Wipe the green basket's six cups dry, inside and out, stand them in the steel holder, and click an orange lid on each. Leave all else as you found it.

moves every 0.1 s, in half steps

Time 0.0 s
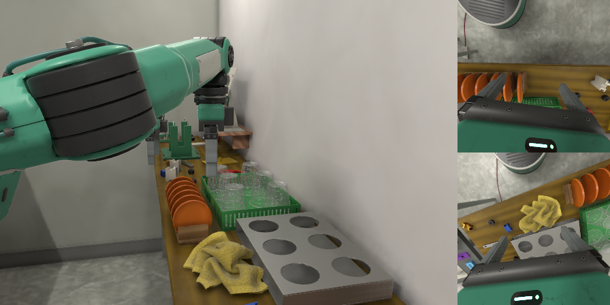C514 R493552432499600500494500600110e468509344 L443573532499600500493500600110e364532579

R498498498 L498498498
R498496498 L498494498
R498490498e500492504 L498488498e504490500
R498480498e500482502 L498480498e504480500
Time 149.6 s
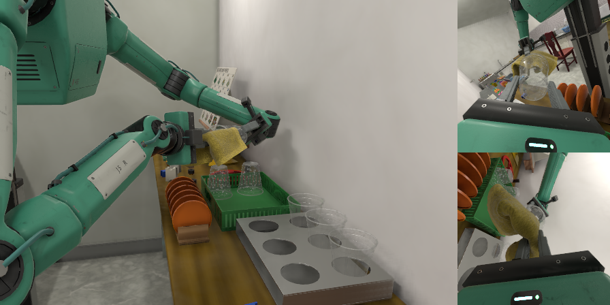C514 R488543469548517586495403522016e434553336 L506548502450501413434565539059e452518584

R519502547 L495494492487498511500e493530482
R528508550 L498496496494500504500e497516490
R528508548
R523506546 L498498498
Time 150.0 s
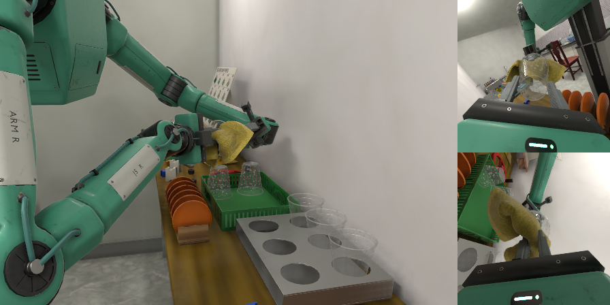C514 R494544480549511587492402517016e439558347 L506547502452490413429563532059e451522582

R519504543 L498498498500500500500
R519502541
R521502541
R521502539
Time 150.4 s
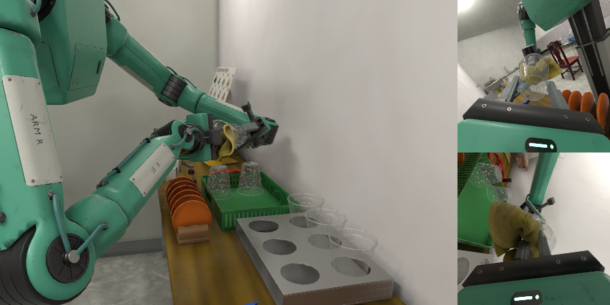C514 R498545489548511587493402517016e444560357 L506547502452490413429563532059e451522582

R521500537504500498500 L498498496505500508500
R514500527 L496498496523504540500e498508494
R507498516 L496498496542510575500e498510494
R502498506 L496498494551512593500e502506496
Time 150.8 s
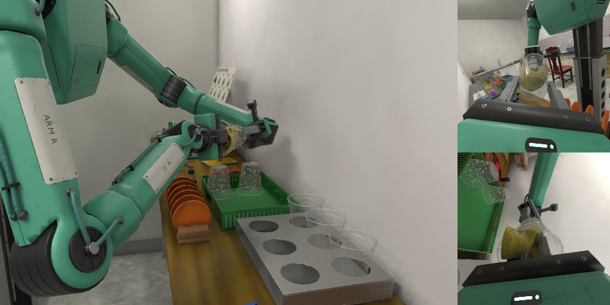C514 R502546497549511587492402517016e447561364 L506547502452489413416534543059e451523582

L498498494553512594500e504502496
L498498496553512594500e504500496
L498500498553510594500e502500498
L498498498553510594500e502500500
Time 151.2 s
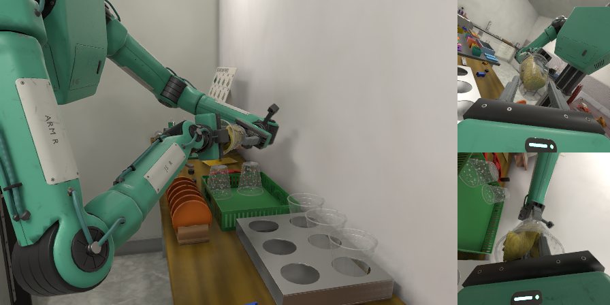C514 R503546497549511587492402516016e447561364 L506547502452489413425453547059e451523582

R498496496 L496498498553512594500e506496500
R493496488 L496498496553512594500
R488494475 L498498496551510589500
R477492458e489490457 L498498498532506554500
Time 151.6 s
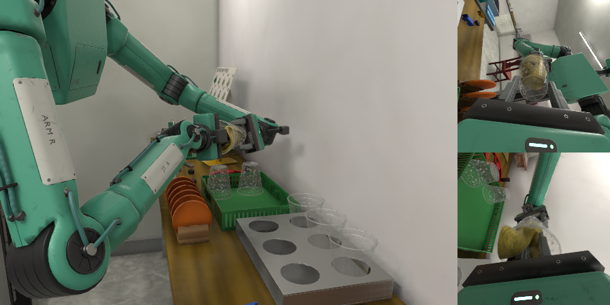C514 R501546495549511587492402517016e446561362 L506547501452489413482404522059e452520583

R468492442e480488441 L498498498511502517500
R463492434e467488436
R461490431e459484435
R458488425e453476427 L498498500504502496500
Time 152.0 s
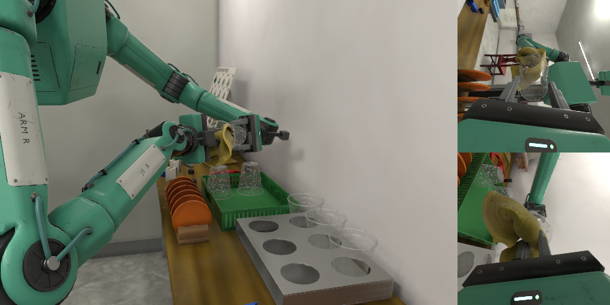C514 R494544481549511587492402517016e439558347 L506547501452490413490402517059e453519584

R456492417e440472422 L498500502507506489500
R463508410502506502500e417472428 L498500504513508481500
R478526411504514504500 L498502506518510475500
R505552425506522506500 L501502508522512472500
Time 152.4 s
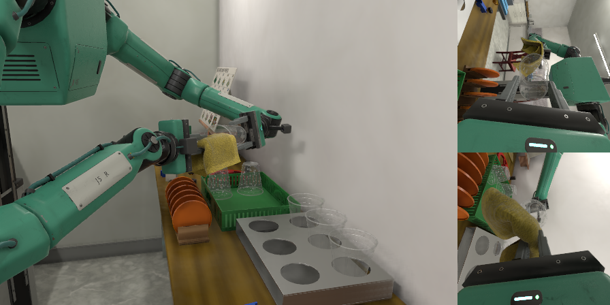C514 R487546462552511585495401516016e422552332 L506548503447504416478403509059e455515585

R526578442505530508500 L501504508522514472500
R533586459505530510500 L503504510522514472500
R530586472505524510500 L503504510522512472500
R525580484502516506500 L504506506522512472500
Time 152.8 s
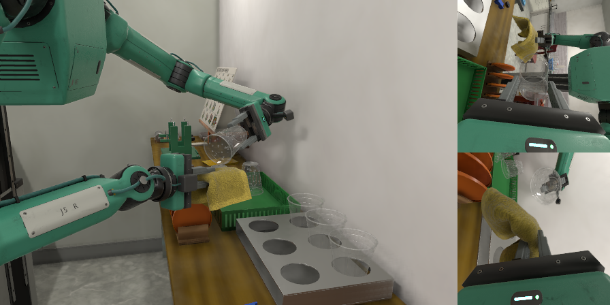C514 R493564453567512573503401514016e398555340 L506549505442530424458409496059e458509586

R520574493502510504500 L506508498522512472500
R514568499502506504500 L507508489520512472500
R510564501 L509510483520514470500
R510562505500504504500 L510512477522514470500
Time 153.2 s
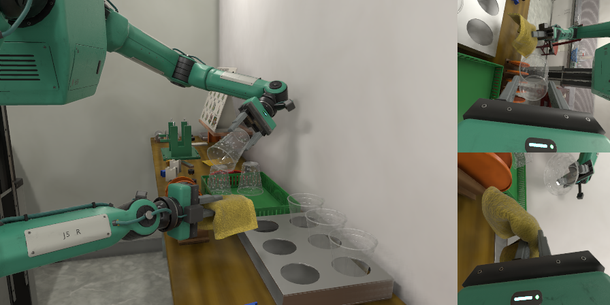C514 R497579452570512570504401513016e393558349 L508552503444554437439422488059e461505586

R513558507502508504500 L512514469522512472500
R517546507502518506500 L513518463522512472500
R519532507503526510500 L515520459522512472500e538482475
R514520505503524510500 L515520455522512472500e540488469
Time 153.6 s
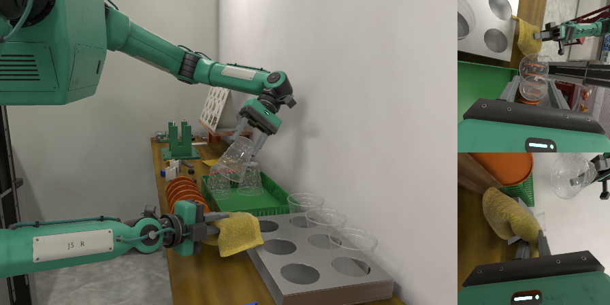C514 R500589454576514564508401512016e386561366 L511556497451572451424437483059e468502581

R508512501503518508500 L517518453522512472500e540492465
L518520449520512472500e541492461
R500500496502504504500 L520520448520512470500
L520518448522512470500
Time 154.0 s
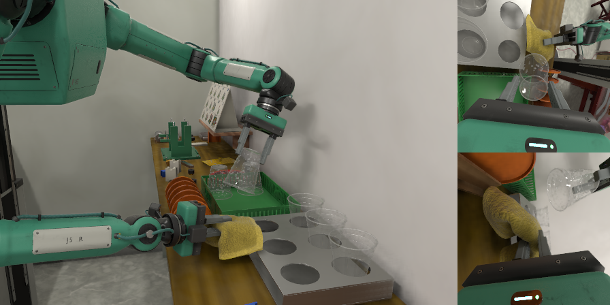C514 R502592454582516555513401510016e382561374 L516560487465588468411458482059e477500573

L518518451522512472500
L518518451522512472500
L519522455522512472500
L517536461520512472500
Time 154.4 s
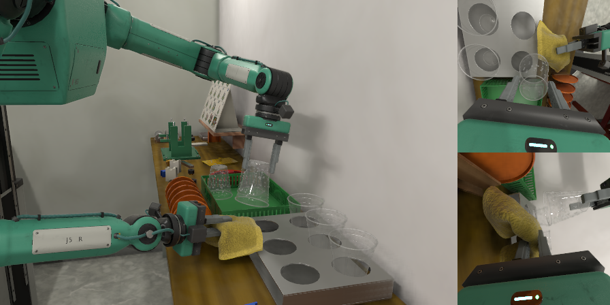C514 R502592454582517555514401509016e382561374 L521566475485598488402483487059e486499562

L514552469518512473500
L507552483515508481500
L502540496509504489500e507510481
L500522502504502494500e502504494
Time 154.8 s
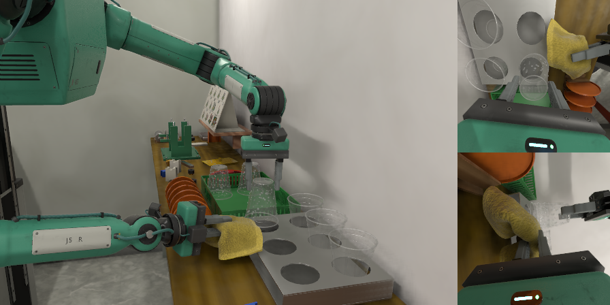C514 R502592454582517555514401509016e382561374 L523577471499600500400499492059e489502554

hold
hold
hold
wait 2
R498498502 L498498500
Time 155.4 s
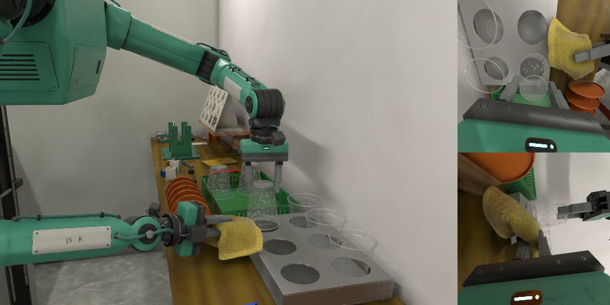C514 R502592454582517555514401509016e382561374 L523578471500600500400500493059e489502554

hold
hold
L498498500
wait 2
R502500502 L498504500
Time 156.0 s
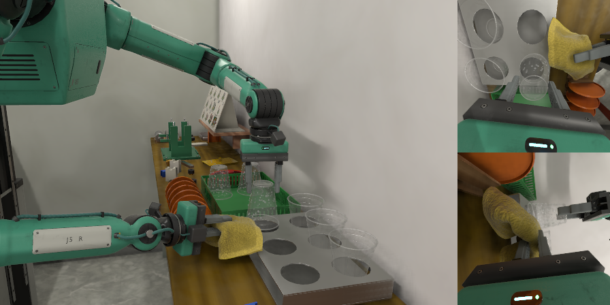C514 R502591454582517555514401509016e382561374 L523578471500600500400500492059e489502554

R506500506 L498510500
R513498511 L498512500
R521498515 L498512500
R527500518
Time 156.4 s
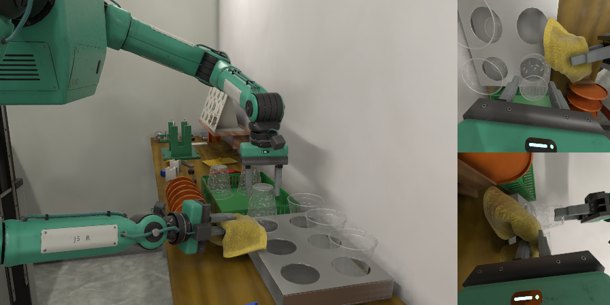C514 R505592457582517555514401509016e385562376 L523580471500600500400500492059e488503554

R528498520
R521498515
R513498509
R504498506
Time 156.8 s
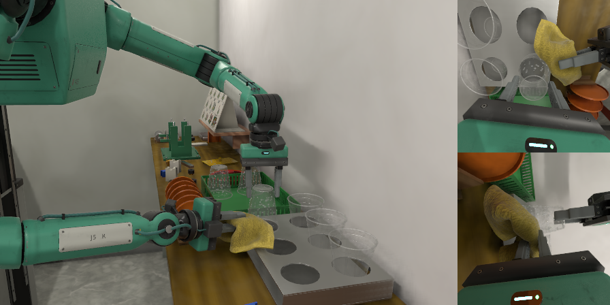C514 R511592460582517555514401509016e390564379 L523581471500600500400500492059e488503554

hold
hold
hold
R504498502
R510498505
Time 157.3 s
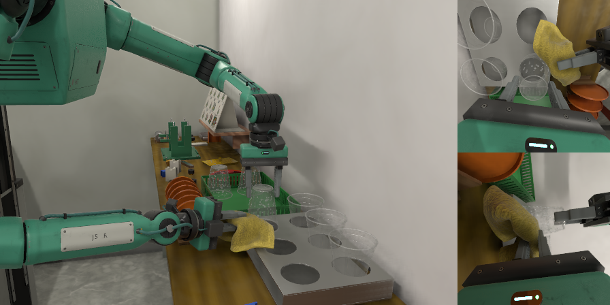C514 R511591461582517555514401509016e391565379 L523581471500600500400500492059e488503554

R506500506
R500500502
R498498500 L498500498
hold
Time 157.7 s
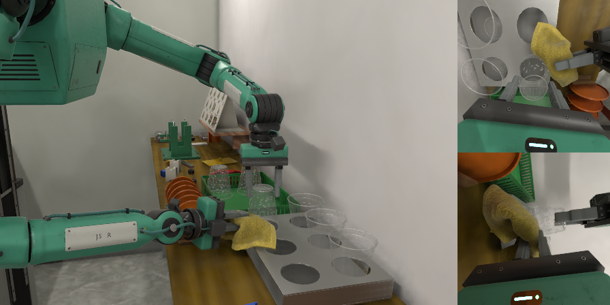C514 R512592461582517555514401509016e392565380 L524581471500600500400500492059e488503554

hold
hold
hold
R502498502
R506498504
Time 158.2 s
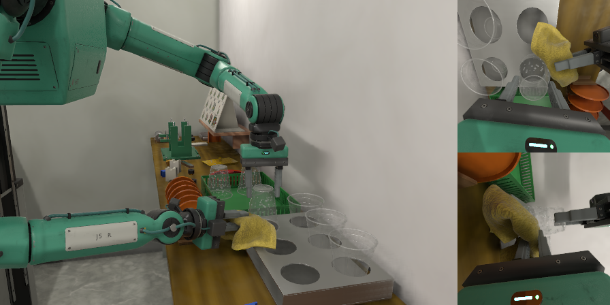C514 R513592461582517555514401509016e392565380 L524581471500600500400500492059e488504554

R504498504
hold
R500498500
hold
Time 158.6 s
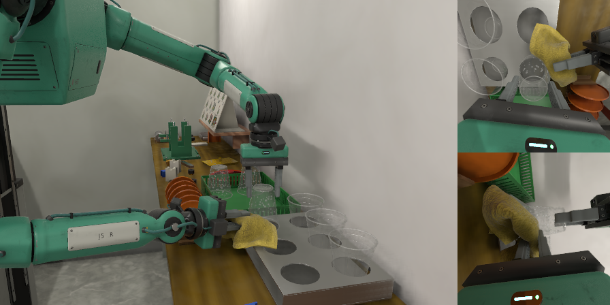C514 R513592462582517555514401510016e393565380 L524581471500600500400500492059e488503554

hold
hold
R510498493 L498504498
R515500489 L498506498
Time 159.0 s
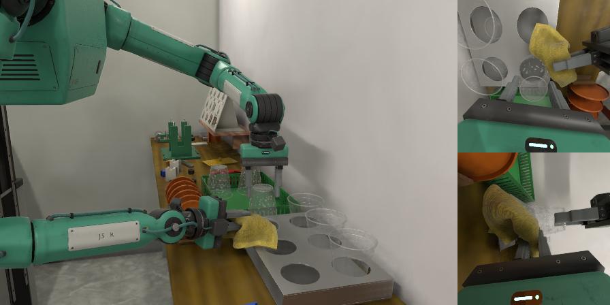C514 R513592462582517555514401509016e394565380 L524581471500600500400500493059e488503554

R504512498
R489518511
R483504519
R489484521
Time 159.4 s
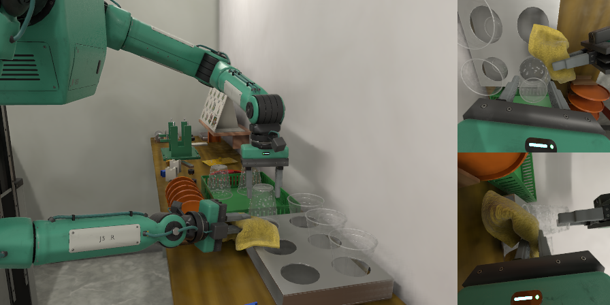C514 R513593463582516555514401509016e393565382 L524581471500600501400500492059e488504553

R500474506
R511476489
R515492481
R513514479
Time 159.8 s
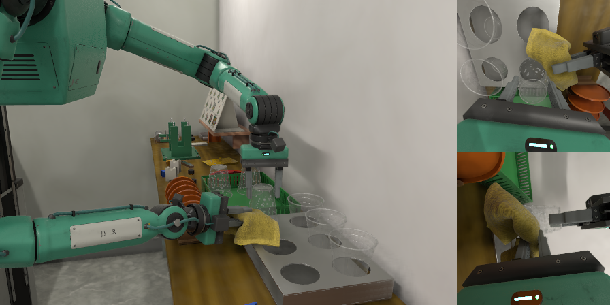C514 R515590462582517555514401509016e395566380 L524581471500600500400500492059e488504553

R497526492
R485522509
R483504521 L496500500
R490482523
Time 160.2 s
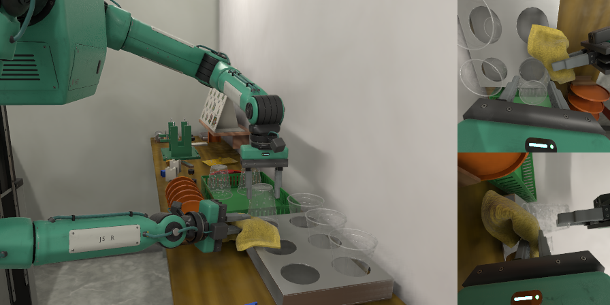C514 R513593463582516555513401509016e393565382 L524581471500600500400500492059e488504553

R500472506
R509476489 L498500498500508500500
R501494482 L498500498500546500500
R487514483 L498500498500588500500e512476495
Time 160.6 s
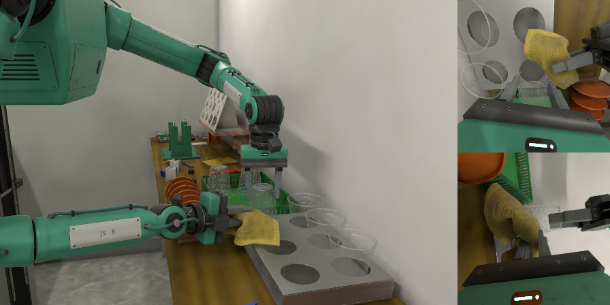C514 R514590462582517555514401510016e393565380 L524582471500600500400500508059e489503554

R485514489 L498500500500606500500
L498498500500608500500
L498498500500608500500e512476493
L500498500500608500500
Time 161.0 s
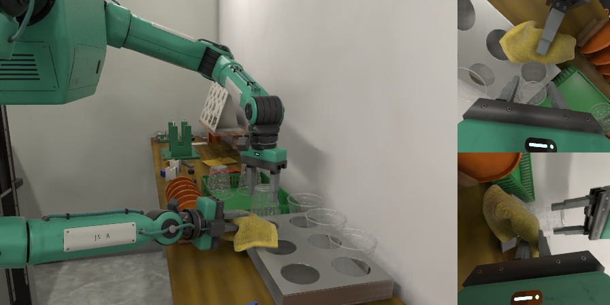C514 R512592461582517555514401509016e392565380 L523582471500600500438500578059e491497553

L500498500502608500500
L498498498502608500500e511476491
L496498498500608500500
R500498500 L498498500500608500500
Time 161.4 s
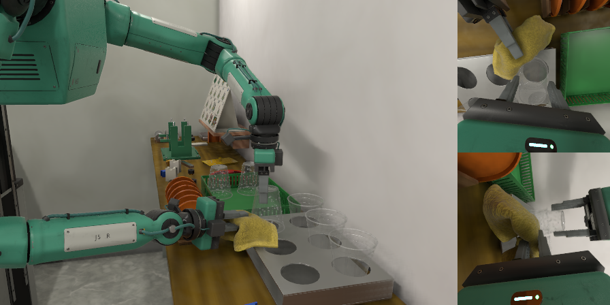C514 R512592461582517555514401509016e392565380 L523582471500600500516500599059e493493551

R512498497 L498498500500608500500e509480491
R524500496 L498498500500602500500
R510510503 L500498498500562500500
R491516513 L496498498500522500500
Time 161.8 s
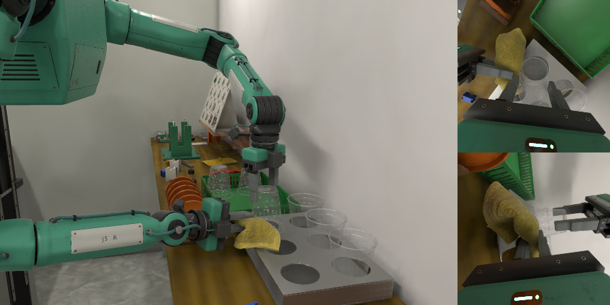C514 R515593461582517555514401510016e395566380 L524582471500600500574500567059e494489551

R483502521
R490480523 L494500498
R503472508
R513476489
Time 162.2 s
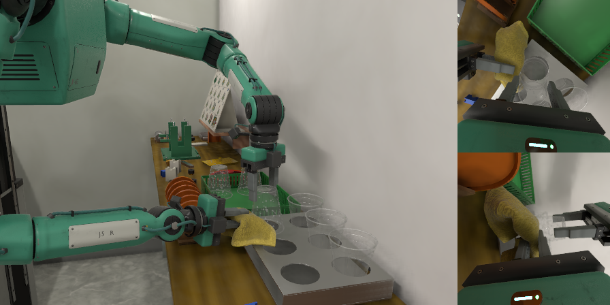C514 R513591464582517555514401510016e393565382 L524581471500600500576500565059e495489551

R517492481
R513512481
R500522494
R487522511
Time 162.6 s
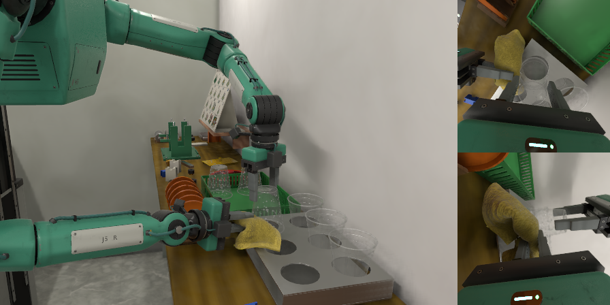C514 R515593461582517555514401509016e395566379 L524581471500600500576500565059e495489551

R485502521
R492482523
R501472508
R507474491 L496500496500506502500
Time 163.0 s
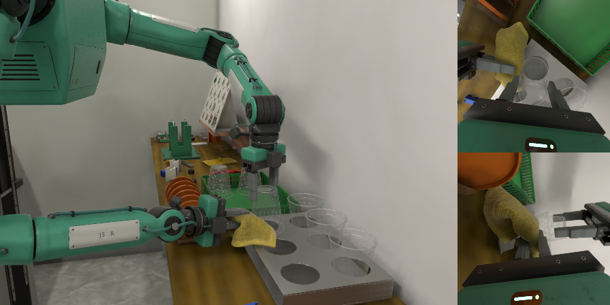C514 R513591464582517555514401510016e393565382 L524581471500600500576500565059e495489551

R501492484 L496500496500544502500
R487512485 L496500496500586500500e506486494
R487512491 L496500498500606500500
L496500500500610500500e507486489
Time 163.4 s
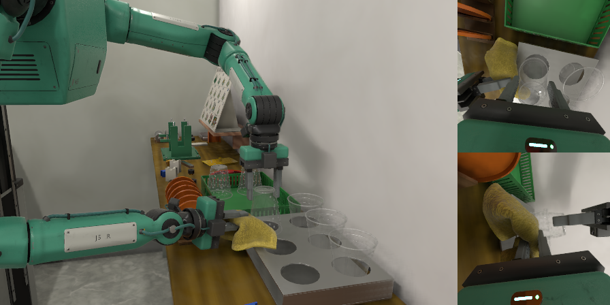C514 R512592461582517555514401509016e392565380 L524582471500600500599500516059e496486549

L498500500500608500500
R502498498 L496500500500608502500
R507498487 L494500498500610502500e505488492
R511500481 L496500498500602500500
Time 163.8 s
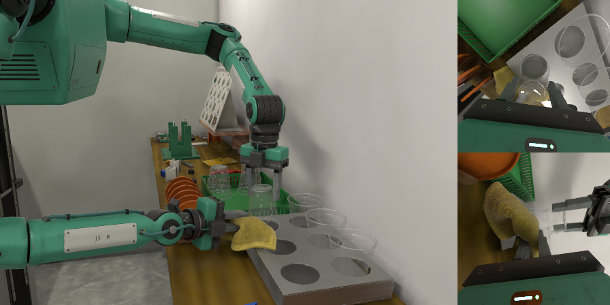C514 R512592461582517555514401509016e392565379 L524581471500600500584500446060e497483548

R498510494 L496500496500562500500
R483518513 L496502498500522500500
R480502526
R488482527
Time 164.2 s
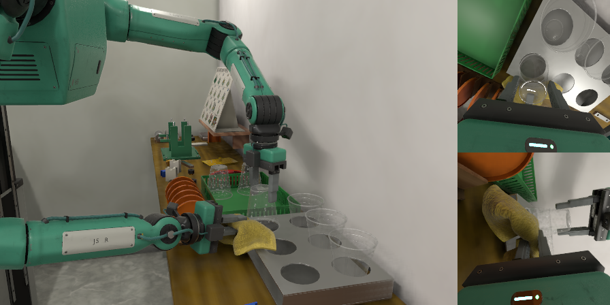C514 R511593461582517555514401509016e390565381 L524581471500600500557500418059e497482548

R503472510
R515474487 L498500498
R520494474
R516514477
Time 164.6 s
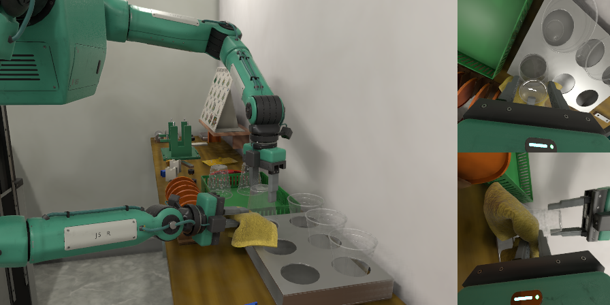C514 R513590460582517555514401509016e393565379 L524582471500600500558500418059e497482548

R500524494
R485522513
R482504525
R488482525
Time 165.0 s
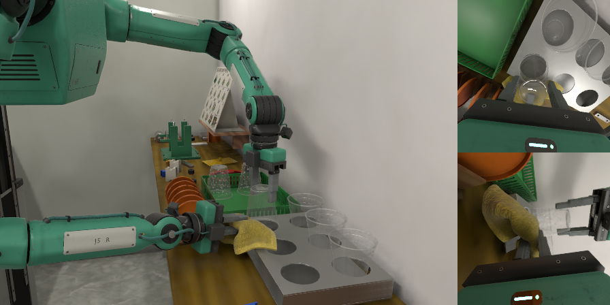C514 R511594462582517555514401509016e391565381 L524581471500600500558500418060e497482548

R503472508
R513472489e522504472
R511482487
hold
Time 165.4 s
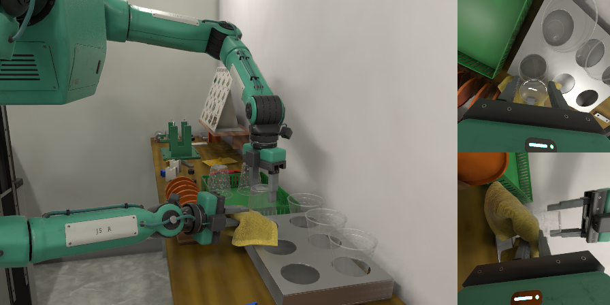C514 R513589462582517555514401510016e393565379 L524581471500600500558500418059e497482548

R500496500
hold
hold
hold
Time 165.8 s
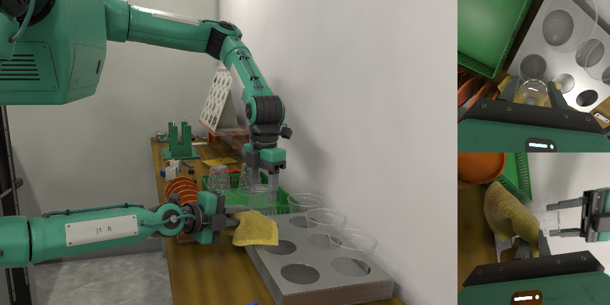C514 R513588462582517555514401509016e393565379 L524582471500600500558500418059e497482548

R493488492498496504500
R485472483494490506500
R476456472489484511500
R467448464483478513500 L498498498
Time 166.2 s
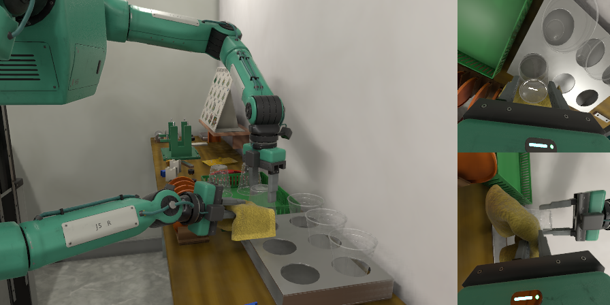C514 R509581457575525561518403517016e400564363 L523582471500600500558500418059e497482548

R470458468477476514500 L500486498
R478472476475476514500 L500474500
R487482483473476514500 L498470502e502478502
R491488487471476512500 L498472502500492500500
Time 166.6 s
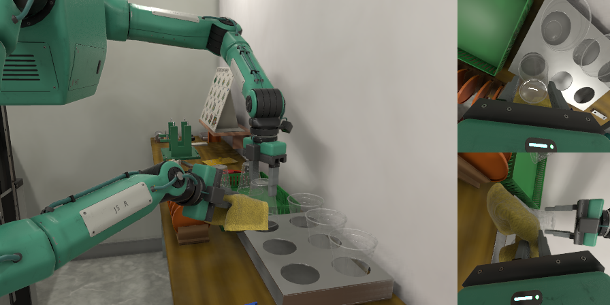C514 R504576452561544566523410538016e423555337 L524577471500600500559500419059e497479549

R493490486469478512500 L498482500500456500500
R491490485469478512500 L498494500500416500500
R491490485471478510500 L496498502500400500500e498510502
R491490485471478510500 L496498502500398500500
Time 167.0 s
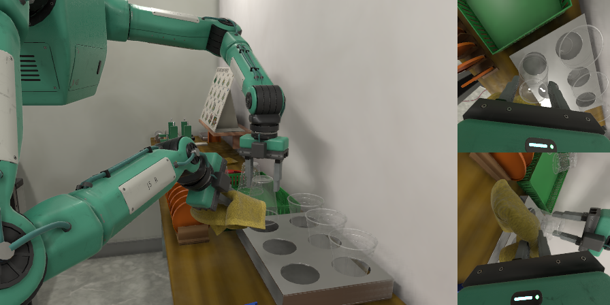C514 R503574448546562564521423560016e443545328 L523575471500600500595500468059e497480550

R491490485471476512500 L498498500500396500500
R491488485471476512500 L498498502500402500500e496512504
R493494484471478510500 L498490502498440502500
R493498486469478510500 L496480500496478504500
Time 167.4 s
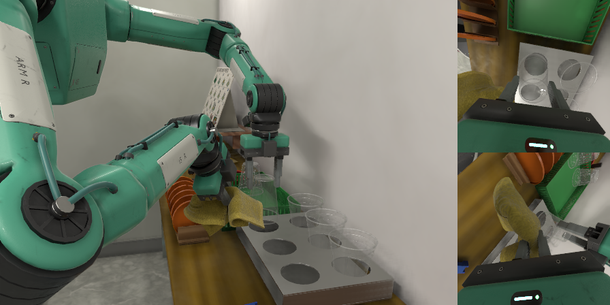C514 R501573444529578555516439578015e458536326 L523574471499600499597501524059e496481551

R491504487469480510500 L492468505493492509500
R491510489469480510500 L491460511489494515500
R491520491469480510500 L487462519487494517500
R493526490469480510500 L486468525485492519500
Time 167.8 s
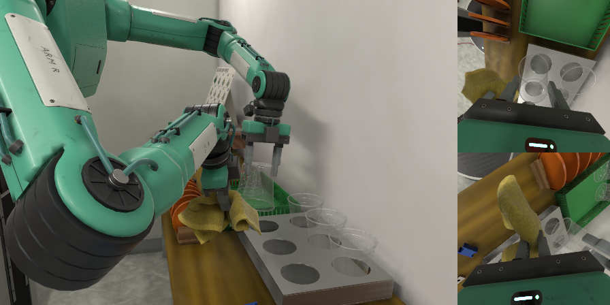C514 R500576441515591539507460591015e469533330 L522566474488599491595514529059e493480557

R493534490467480510500 L484476529483492519500
R495540492467482508500 L484484533485492519500
R496544494469482508500 L483486535485492519500e475508538
R493548492467482508500 L482484533485490519500
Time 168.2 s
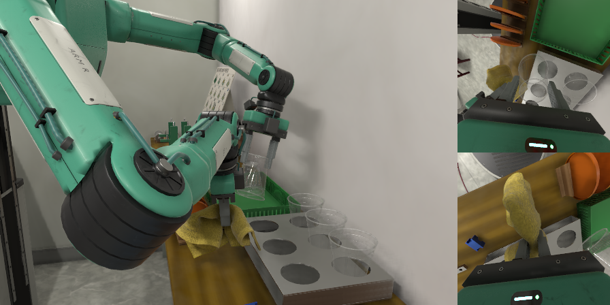C514 R499586439504598518496482598015e476533338 L518563481475594478589532532059e487482567

R493556492467482508500 L482484533485490519500
R495560492470484506500 L482486533485492519500
R498564494482490503500 L484486533485492519500
R498562498492496501500 L484484533485492521500
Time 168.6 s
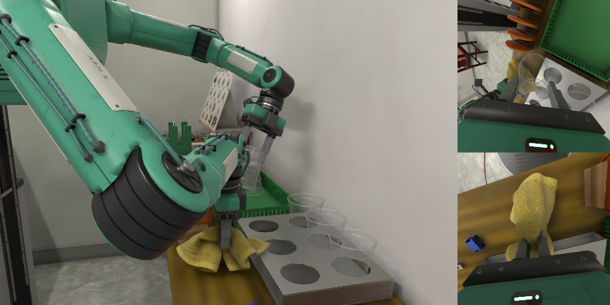C514 R499600438499600501487499599015e480536347 L515559488463586465581548534059e480484575

R496548498 L484482531485492521500
R498532498498498498530 L484484531485492519500
R500514498 L484484531485492519500
R498502498 L482484531485490519500e478504522
